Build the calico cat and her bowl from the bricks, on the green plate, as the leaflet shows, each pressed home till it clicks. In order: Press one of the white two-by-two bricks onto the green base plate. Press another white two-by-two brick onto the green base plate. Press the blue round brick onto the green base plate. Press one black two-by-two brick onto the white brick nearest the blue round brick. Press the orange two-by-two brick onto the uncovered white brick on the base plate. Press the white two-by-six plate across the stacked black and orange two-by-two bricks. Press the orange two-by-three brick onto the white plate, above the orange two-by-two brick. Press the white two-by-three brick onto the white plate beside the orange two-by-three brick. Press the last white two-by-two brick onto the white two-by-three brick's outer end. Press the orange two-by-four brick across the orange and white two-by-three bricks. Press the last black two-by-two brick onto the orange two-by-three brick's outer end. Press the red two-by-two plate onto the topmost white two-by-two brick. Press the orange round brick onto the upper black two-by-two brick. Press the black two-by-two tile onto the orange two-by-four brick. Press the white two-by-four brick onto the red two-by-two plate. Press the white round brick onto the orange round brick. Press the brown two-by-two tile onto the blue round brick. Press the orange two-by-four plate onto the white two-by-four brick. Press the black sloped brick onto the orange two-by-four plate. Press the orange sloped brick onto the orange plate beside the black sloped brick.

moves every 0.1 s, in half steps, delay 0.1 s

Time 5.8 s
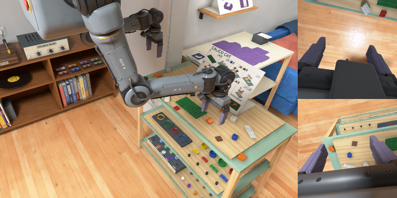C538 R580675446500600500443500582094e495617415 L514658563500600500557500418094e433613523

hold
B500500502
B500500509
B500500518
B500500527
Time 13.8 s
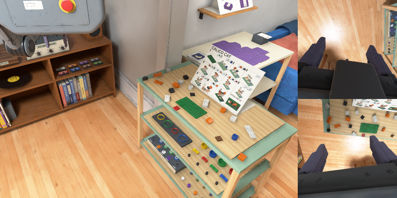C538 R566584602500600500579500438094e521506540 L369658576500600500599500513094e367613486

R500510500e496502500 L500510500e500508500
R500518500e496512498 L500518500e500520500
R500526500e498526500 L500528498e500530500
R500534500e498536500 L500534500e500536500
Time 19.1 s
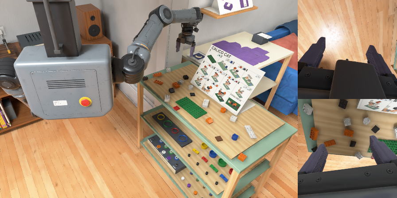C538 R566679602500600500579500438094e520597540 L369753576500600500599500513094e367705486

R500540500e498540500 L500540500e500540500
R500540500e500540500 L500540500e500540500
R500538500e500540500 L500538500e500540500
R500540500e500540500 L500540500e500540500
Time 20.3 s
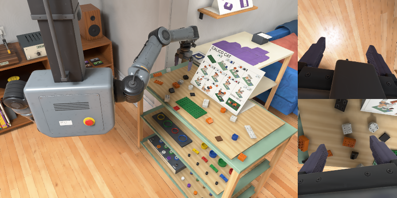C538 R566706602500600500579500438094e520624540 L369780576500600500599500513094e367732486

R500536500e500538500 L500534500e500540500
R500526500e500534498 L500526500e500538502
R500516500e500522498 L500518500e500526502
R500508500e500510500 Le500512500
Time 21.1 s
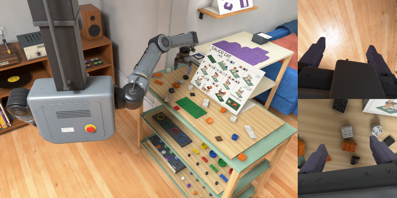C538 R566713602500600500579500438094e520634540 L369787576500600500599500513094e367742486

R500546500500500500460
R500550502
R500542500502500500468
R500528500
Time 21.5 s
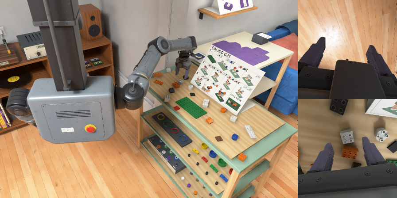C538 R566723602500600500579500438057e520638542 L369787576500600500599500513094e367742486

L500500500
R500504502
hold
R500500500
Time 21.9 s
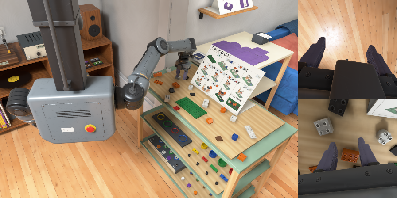C538 R566726602500600501579500438046e519640543 L369787576500600500599500513094e367742486

R500498502
R497492518504498496500
R494486536509496491500
R490490555515494489500
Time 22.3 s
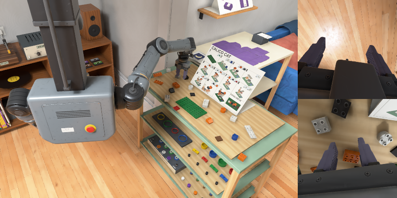C538 R565725605502600503579500439046e518640543 L369787576500600500599500513094e367742486

R488500565519492487500
R490506553515494489500
R494508532509496491500
R501506514506498496500
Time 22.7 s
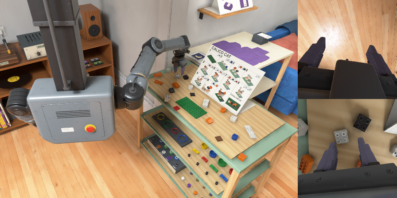C538 R563725617510598515582500443046e512641545 L369787576500600500599500513094e367742486

R500502504
hold
hold
R499506508500500500495
R497514514
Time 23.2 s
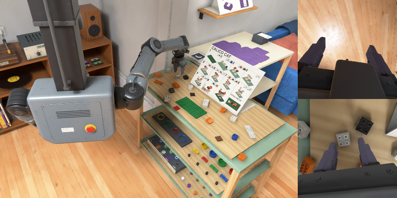C538 R563725618511598516583500444046e511642546 L369787576500600500599500513094e367742486

R497522514500502500500
R497526510
R498528504
R500526502
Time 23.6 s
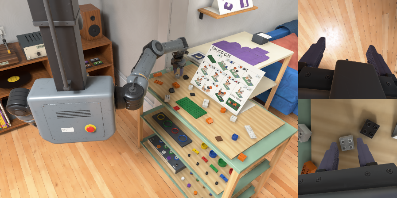C538 R562729620511598516582500443041e513646546 L369787576500600500599500513094e367742486

R500522500
R500514500
hold
R500502500
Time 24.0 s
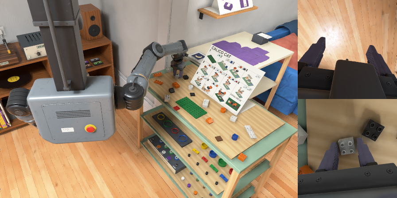C538 R562734621511598516582500443041e513649547 L369787576500600500599500513094e367742486

R500502500500500500478
hold
hold
hold
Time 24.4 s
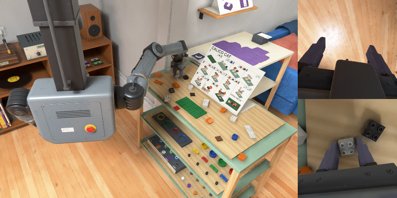C538 R562735621511598516582500443033e513649547 L369787576500600500599500513094e367742486

hold
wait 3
R500482494
R501462480500502500500
R505456452500506500500
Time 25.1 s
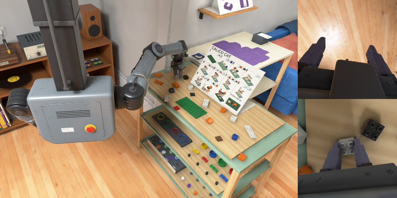C538 R562733620511598516582500443030e512648547 L369787576500600500599500513094e367742486

R507458419500510500500
R509468395498514500500
R510478383498516500500
R510488377498514500500
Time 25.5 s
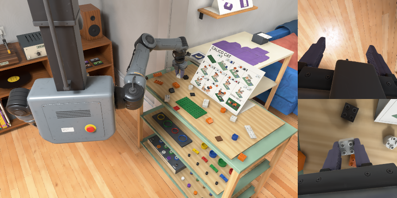C538 R564724604512598516578500437030e500635546 L369787576500600500599500513094e367742486

R510494377498514500500
R512500377498516500500e471476490
R512504377498516500500e481480491
R512510377498516500500e492488495
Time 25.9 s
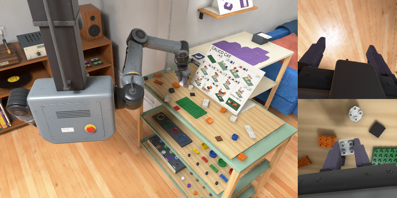C538 R566722577514598514570500428030e490629544 L369787576500600500599500513094e367742486

R510516381500514500500
R509520399500512500500
R507524421498510500500
R505526452498506500500
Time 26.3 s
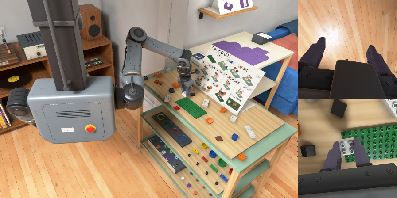C538 R569725551516598513562501421030e490627543 L369787576500600500599500513094e367742486

R502522476
R501514492500502500500
hold
hold
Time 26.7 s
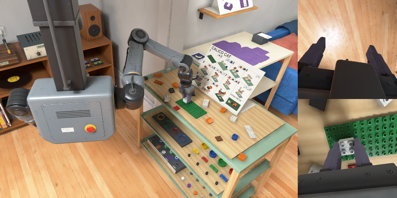C538 R569730544516598512559500419030e492629544 L369787576500600500599500513094e367742486

hold
R498502500
R496504500
R498508502
R500510500
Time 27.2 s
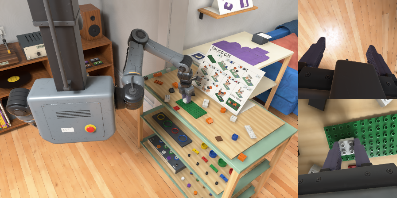C538 R569731544516598512559500419030e492630544 L369787576500600500599500513094e367742486

R500510500
R498508500
R498508498
R496512498
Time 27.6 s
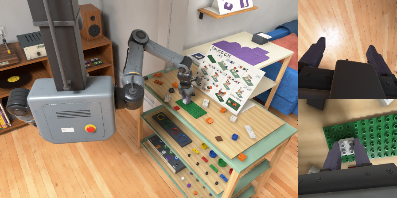C538 R569732544516598512559500419030e492631545 L369787576500600500599500513094e367742486

R496516498
R496516496
hold
hold
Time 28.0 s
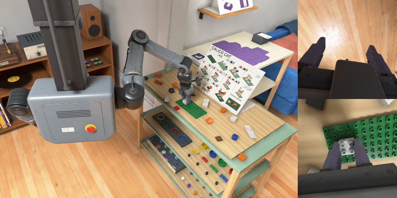C538 R569733544516598512559500419030e492631545 L369787576500600500599500513094e367742486

hold
R496508498500500500514
R498500500
hold
R500500500
hold
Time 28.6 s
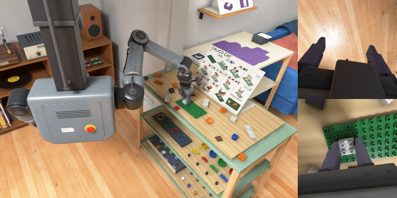C538 R569733544516598512559500419041e492631545 L369788576500600500599500513094e367742486

hold
hold
hold
R504480498498504500500
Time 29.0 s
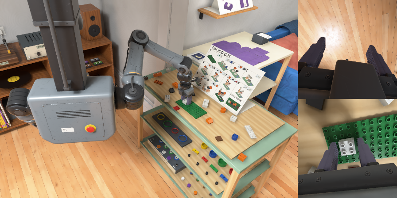C538 R569733544516598512559500419044e492631545 L369787576500600500599500513094e367742486

R514458493498508502500
R541450479498520504500
R570454463498534504500e563468478
R589464450496546506500
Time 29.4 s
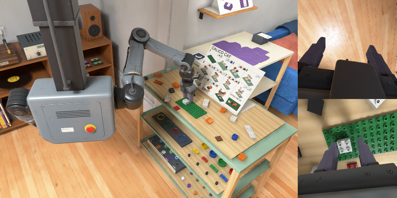C538 R573726542516598509552500415044e495627543 L368787576500600500599500513094e367742486

R600476443497552508500
R604486443499554508500
R606492443499554508500
R606500443499556510500
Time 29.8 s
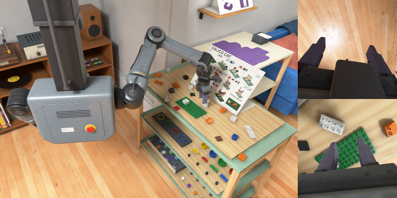C538 R595720531512599502516500401044e516623536 L369787576500600500599500513094e367742486

R606504443501556508500
R606508443503554508500
R600514443503552508500
R587518450502546506500
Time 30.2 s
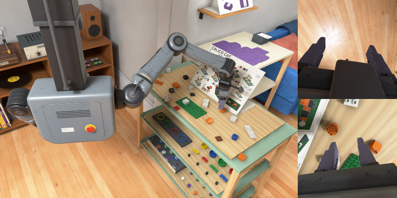C538 R619720518504600498474500404044e543625519 L369787576500600500599500513094e367742486

R570520463504536504500
R547520477502524502500
R525520488502514500500
R510512497
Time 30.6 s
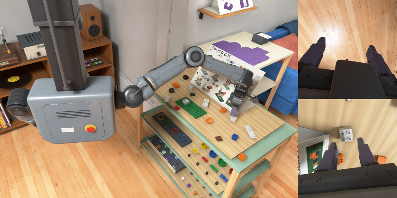C538 R634724509500600499448499415044e559632502 L369788576500600500599500513094e367742486

hold
hold
hold
R500512498500502500500
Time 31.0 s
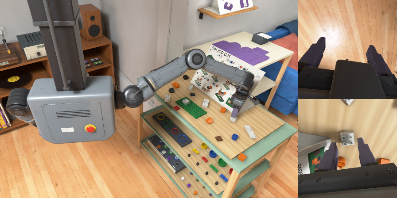C538 R636726509500600500445500416044e560633501 L369787576500600500599500513094e367742486

R500526498500504500500
R500534498
R500532500
R500526500
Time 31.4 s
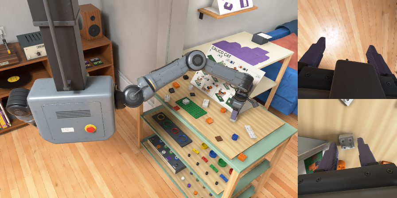C538 R636731508500600500444500417044e561635501 L369787576500600500599500513094e367742486

R500518502
R500510500
hold
hold
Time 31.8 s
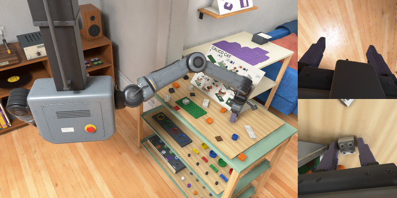C538 R636735508500600500444500417044e562638501 L369787576500600500599500513094e367742486

R500498500500500500475
R500500500
hold
hold
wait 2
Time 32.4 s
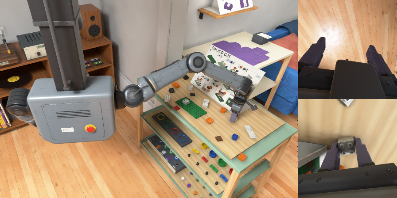C538 R635735508500600500444500417031e562638502 L369787576500600500599500513094e367742486

hold
hold
R494482504500502500500
R481464509500504500500
R453460519500508500500
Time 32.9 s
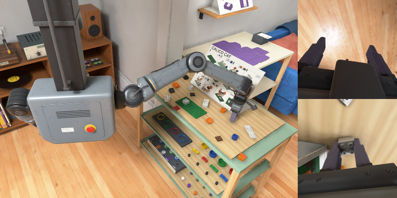C538 R635734508500600500443500418030e561636502 L369787576500600500599500513094e367742486

R424464529498512502500
R404474539498516502500
R393484543500518500500
R389494544500520500500
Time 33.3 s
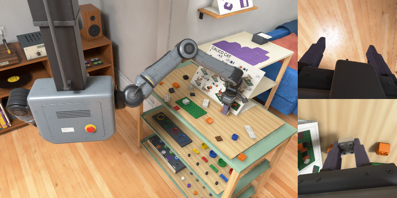C538 R620726515500600500436500423030e548624512 L369787576500600500599500513094e367742486

R391500544500520502500
R391504544500518502500 L500500500
R393508543498518502500
R408516536498516502500
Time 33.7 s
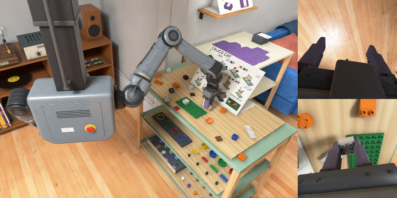C538 R595725524500600500426501433030e529615523 L369787576500600500599500513094e367742486

R428520527500512500500
R455520517500508500500
R481520509
R494512504
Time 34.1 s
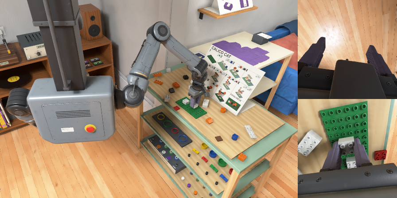C538 R579729530500600500419500441030e517613528 L368787576500600500599500513094e367742486

hold
R500500500
hold
hold
R500504500
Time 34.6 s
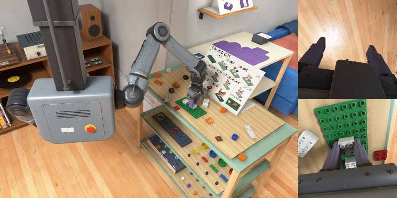C538 R578731531500600500419500441030e517614529 L369787576500600500599500513094e367742486

R500510500
R498512500
R498510500
R498508498
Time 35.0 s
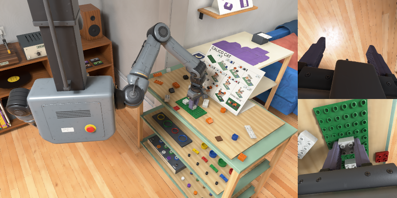C538 R578733531500600500419500441030e518615529 L369787576500600500599500513094e367742486

R498512498
R496516498
R496518496
hold
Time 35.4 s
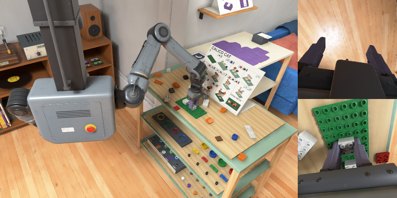C538 R578734531500600500419500441030e518615530 L369787576500600500599500513094e367742486

R494516496
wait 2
R496508498500500500514
R498500500
hold
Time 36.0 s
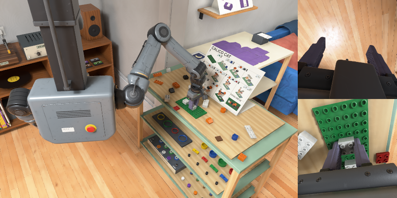C538 R578734531500600500419500441030e518615530 L369788576500600500599500513094e367742486

R500500500
hold
hold
hold
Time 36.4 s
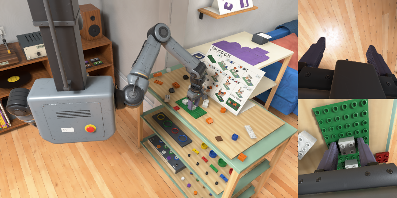C538 R578734531500600500419500441044e518615530 L369787576500600500599500513094e367742486

hold
R504478496
R511458489
R530450466500498500500
R550452438500496500500
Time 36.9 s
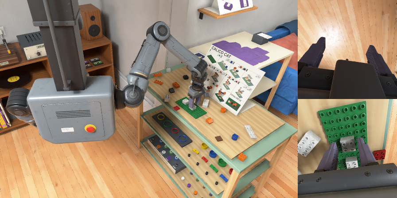C538 R579728529500600500419500441044e517613528 L369787576500600500599500513094e367742486

R567460419500496500500e547488461
R576474409498496500500e561498458
R578486404500494500500
R578492404500494500500
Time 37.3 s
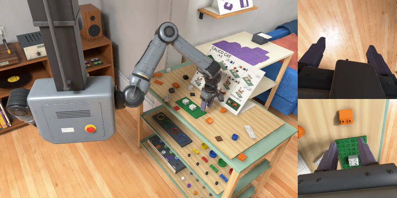C538 R595720511500600500421500438044e527610520 L369787576500600500599500513094e367742486

R578498403500496500500
R578504404500496500500
R580510402500494500500
R578514406500494498500
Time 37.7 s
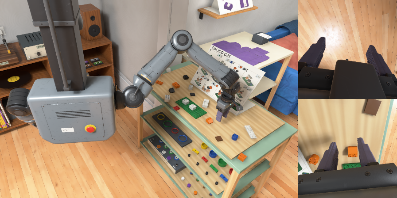C538 R612720489499600500424500435044e544615509 L369787576500600500599500513094e367742486

R565518421500496498500
R550520438500498500500
R533520460500498500500
R518518477
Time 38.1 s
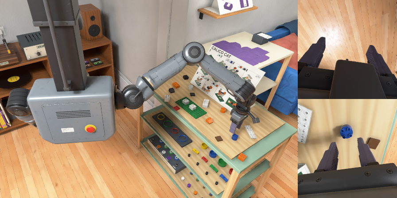C538 R626724473499600500426500433044e557623495 L369787576500600500599500513094e367742486

R507512491
hold
hold
hold
